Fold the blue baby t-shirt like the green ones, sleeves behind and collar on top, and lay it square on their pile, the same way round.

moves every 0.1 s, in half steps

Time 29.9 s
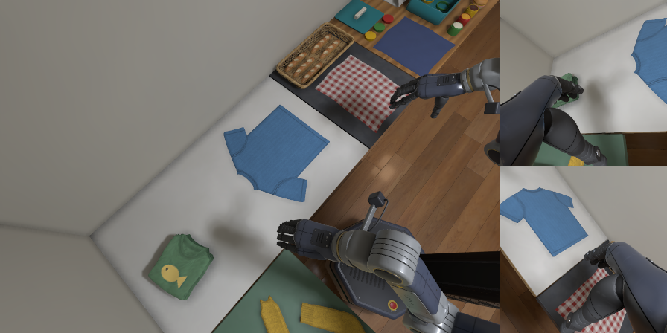C569 R616663356500600500406500534096t515488623i521606624m504606625r487607622l472604602e684671327 L530662266500600500594500466096t515512623i521394624m504394625r487393622l472396602e596665221

R501498497 L501498497
B503499495
B510498483
B520496468
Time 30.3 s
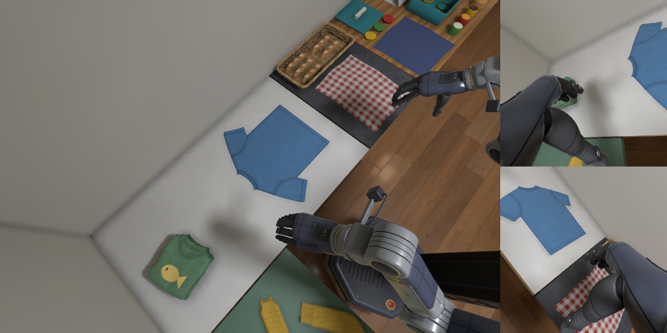C569 R618663359500600500407500538096t515488623i521606624m504606625r487607622l472604602e684671328 L528662272500600500593500463096t515512623i521394624m504394625r487393622l472396602e594665224

R498502504 L498502504 B529494453
B536492442
B540491436
B541491434
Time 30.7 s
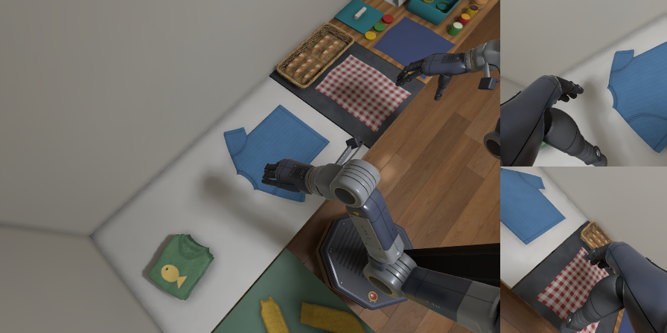C569 R625663377500600500416500554096t515488623i521606624m504606625r487607622l472604602e685671333 L521663307500600500584500446096t515512623i521394624m504394625r487393622l472396602e579665245

B540491435
B536491441
B529493451
B521495465
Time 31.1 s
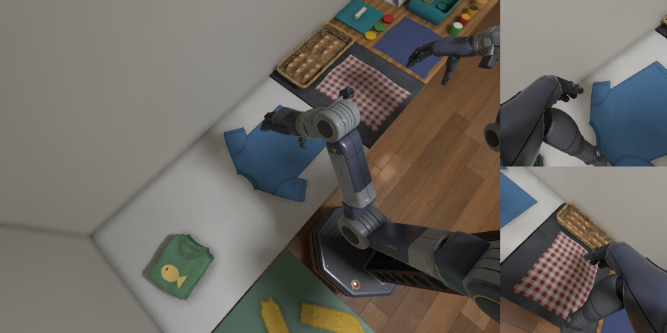C569 R636664392500600499426500567096t515488623i521606624m504606625r487607622l472604602e687671338 L521662341500600499574500433096t515512623i521394624m504394625r487393622l472396602e567665271

B512498480
hold
hold
hold
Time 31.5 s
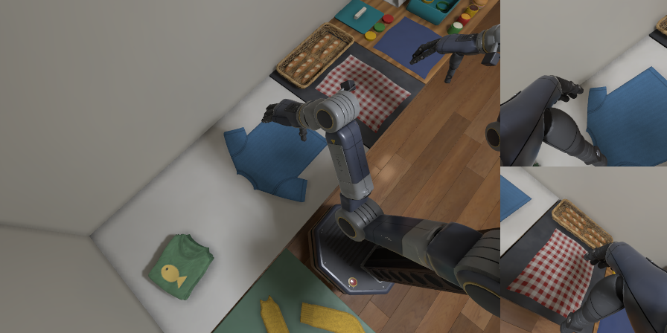C569 R637663392500600500428500569096t515488623i521606624m504606625r487607622l472604602e688671338 L522662344500600500573500431096t515512623i521394624m504394625r487393622l472396602e565665276

hold
hold
E501500
E517498
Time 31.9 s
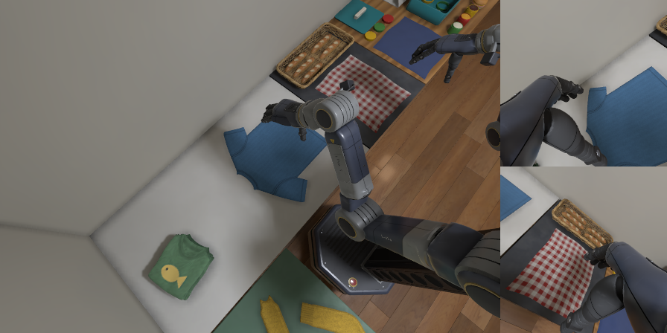C569 R637664393500600500427500569096t515488623i521606624m504606625r487607622l472604602e688671339 L522662345500600500573500431096t515512623i521394624m504394625r487393622l472396602e565665276

E546494
E578490
E598487
E600487
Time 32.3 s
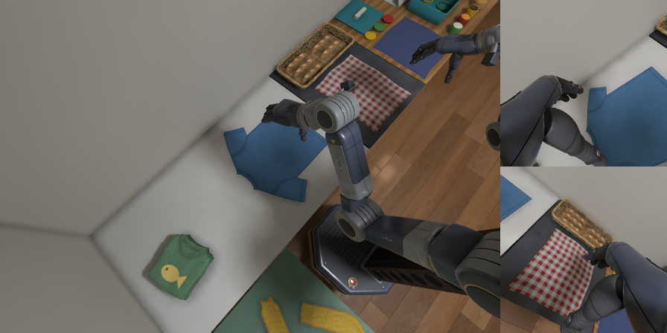C569 R637663393500600500428500569096t515488623i521606624m504606625r487607622l472604602e688671339 L522662344500600500573500431096t515512623i521394624m504394625r487393622l472396602e565665276

L500500497 E581489
E549494
hold
hold
